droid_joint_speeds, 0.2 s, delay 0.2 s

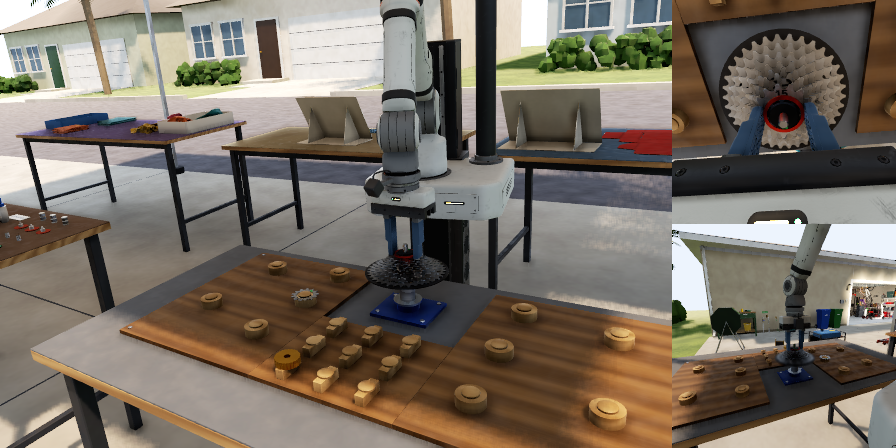R joints -11 30 120 0 30 23, 501 89 122, 0 0 -100, -20 -98 0, 42. Torso joints 578. Base. Camera 1446 383 514, -86 -40 -32, -39 92 -9

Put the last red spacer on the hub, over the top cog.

[0.00, 0.00, 0.00, 0.00, 0.00, 0.00, 0.48, 0.000, 0.000, 0.000, 0.00]
